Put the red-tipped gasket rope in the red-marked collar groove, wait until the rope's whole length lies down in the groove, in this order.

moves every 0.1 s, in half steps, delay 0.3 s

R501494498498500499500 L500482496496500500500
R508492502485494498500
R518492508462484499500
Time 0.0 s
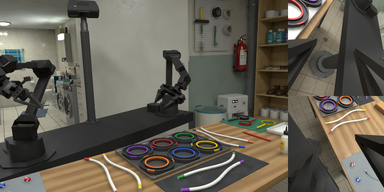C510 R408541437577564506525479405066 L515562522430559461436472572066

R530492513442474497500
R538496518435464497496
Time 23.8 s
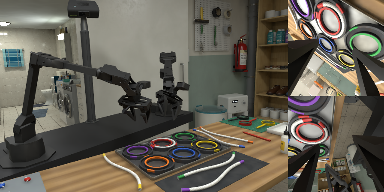C510 R490567477528587540426493567058 L525568497494578438577543547059

R480470502 L498464531497500501500
R494476503496502491500
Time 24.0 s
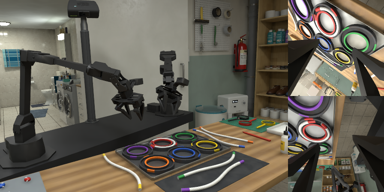C510 R486565476534588534428501570058 L525565502494579439577542548059

hold
hold
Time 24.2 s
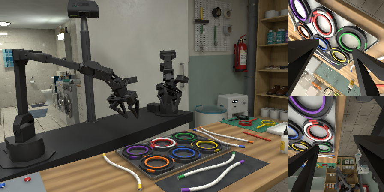C510 R483563476540587528431508572061 L526563507495581441577541549059

L495470501
hold
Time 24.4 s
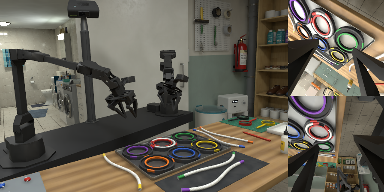C510 R482563476541587526432510573061 L526563509495581442577540549059

hold
hold
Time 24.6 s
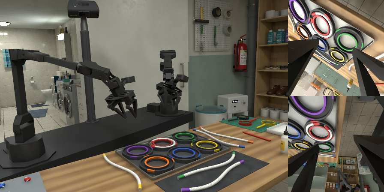C510 R482563476541587526432510573061 L526563509495581442577540549059

hold
hold
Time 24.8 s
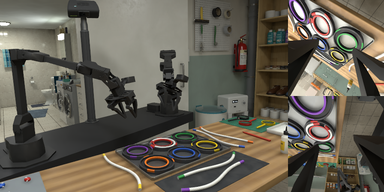C510 R482563476541587526432510573061 L526563509495581442577540549059

hold
hold
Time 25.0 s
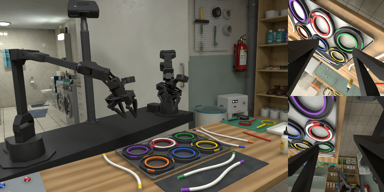C510 R482563476541587526432510573061 L526563509495581442577540549059

hold
hold
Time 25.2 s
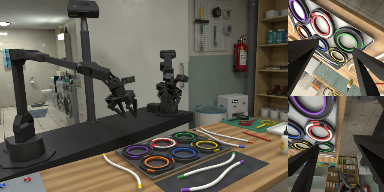C510 R482563476541587526432510573061 L526563509495581442577540549059

hold
hold
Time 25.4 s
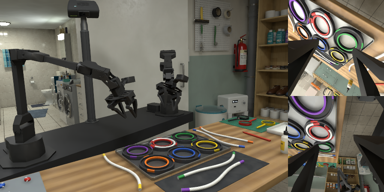C510 R482563476541587526432510573061 L526563509495581442577540549059

hold
hold
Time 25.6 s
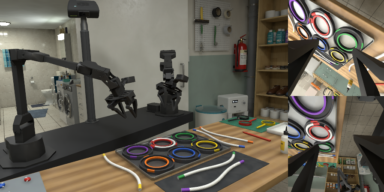C510 R482563476541587526432510573061 L526563509495581442577540549059

hold
hold
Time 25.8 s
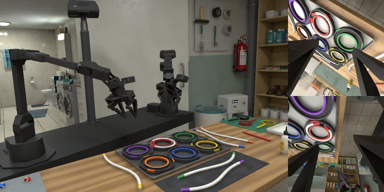C510 R482563476541587526432510573061 L526563509495581442577540549059

hold
hold
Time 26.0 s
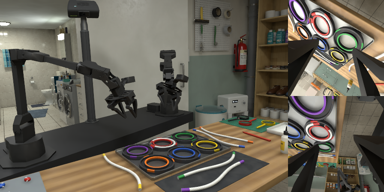C510 R482563476541587526432510573061 L526563509495581442577540549059

hold
hold
